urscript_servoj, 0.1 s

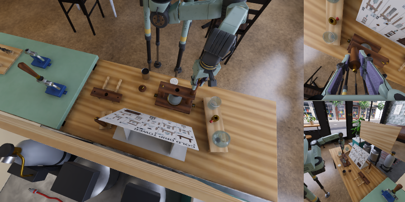R joints -91 107 71 100 69 105 -42, 595 287 257, 0 -1 -100, 46 -89 1, 24. Torso joints 582. Base. Camera 968 213 843, -36 -15 -92, -32 95 -3
servoj([-1.5905, 1.8642, 1.2343, 1.7388, 1.2045, 1.8317, -0.7259])
rq_move(203)
set_torso([0.582])
set_base([0.000, 0.000, 0.0000])

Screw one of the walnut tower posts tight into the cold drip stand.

servoj([-1.5877, 1.8644, 1.2389, 1.7376, 1.2034, 1.8326, -0.2302])
rq_move(222)
set_base([0.000, 0.000, 0.0001])
